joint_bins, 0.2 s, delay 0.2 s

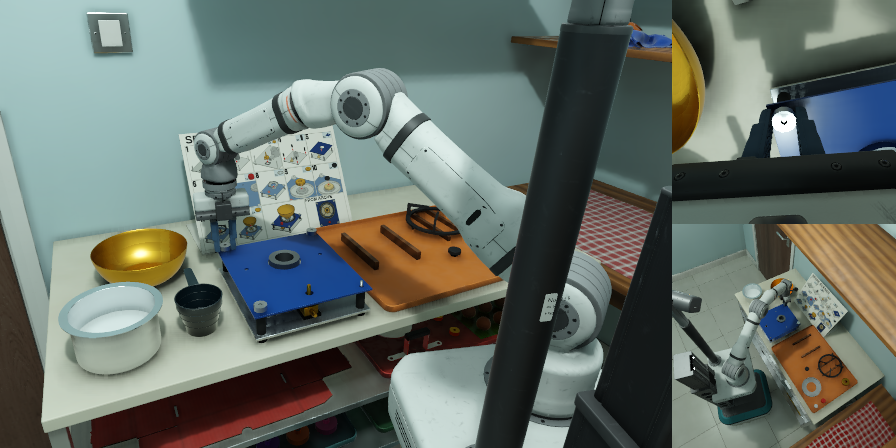R joints -45 50 67 0 64 -143, 536 479 80, -1 -1 -100, 14 -99 1, 23. Torso joints 435. Base. Camera -451 436 585, 89 -18 -42, -19 -98 3

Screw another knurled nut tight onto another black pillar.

128 130 125 128 131 211 36 128 128 128 128
